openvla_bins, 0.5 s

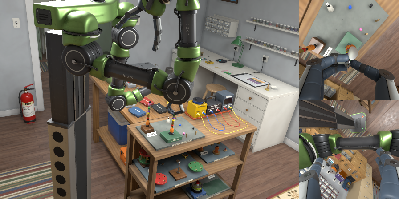R -41 -220 922, -43 77 47, 86 51 -4, 126, tips 0 -75 145, 12 74 147, -12 74 147. L 159 96 1725, -5 87 49, 87 28 -40, 1, tips 0 10 129, 12 -9 130, -12 -8 130. Base. Camera 1884, 8 -90 -44

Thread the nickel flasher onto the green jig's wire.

128 128 128 128 128 128 255 128 128 128 128 128 128 128 128 128 129 128 128 128 128 128 24 128 134 129 128 121 129 128 123 129 128 128 128
